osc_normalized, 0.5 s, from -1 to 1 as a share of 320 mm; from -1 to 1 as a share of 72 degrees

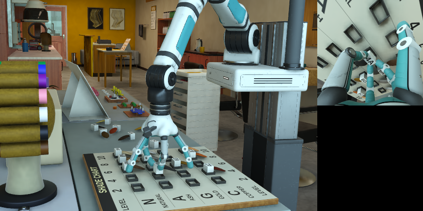R 465 405 59, 0 0 -100, 9 -100 0, 28, tips 0 -21 145, 94 -30 143, 13 19 146, -13 18 146, -88 -29 146. Base. Camera 684 1479 433, -19 -96 -18, -98 19 2

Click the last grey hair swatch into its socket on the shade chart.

[-0.001, -0.001, -0.044, -0.001, 0.001, -0.007, 0.84, 0.000, 0.000, 0.000, -0.005, -0.001, 0.002, 0.000, 0.000, 0.000, 0.000, 0.000, 0.000, -0.004, 0.000, 0.000, 0.000, 0.000, 0.000]
